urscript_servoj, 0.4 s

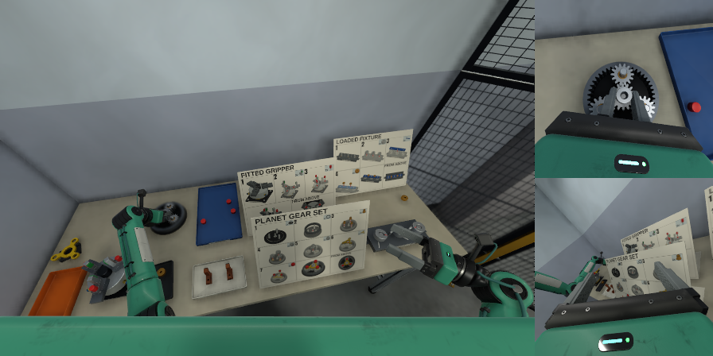R joints -30 18 36 124 -69 72 -47, 363 -342 329, 61 79 -9, 69 -58 -43, 110. L joints 13 4 33 81 22 -66 133, 612 470 57, 60 -8 -79, -15 -99 -1, 27. Torso joints 904. Base. Camera 130 -1 833, 67 0 -75, 0 -100 0
servoj([-0.5278, 0.3177, 0.6354, 2.1678, -1.1971, 1.2612, -0.8184]) # right
rq_move(0) # right
servoj([0.2206, 0.0678, 0.5718, 1.4107, 0.3922, -1.1465, 2.3275]) # left
rq_move(192) # left
set_torso([0.904])
set_base([0.000, 0.000, 0.0000])

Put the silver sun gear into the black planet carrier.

servoj([-0.5284, 0.3178, 0.6366, 2.1689, -1.1963, 1.2614, -0.8177]) # right
servoj([0.2220, 0.0674, 0.5700, 1.4119, 0.3834, -1.1554, 2.3334]) # left
rq_move(164) # left
set_base([0.000, 0.000, -0.0002])
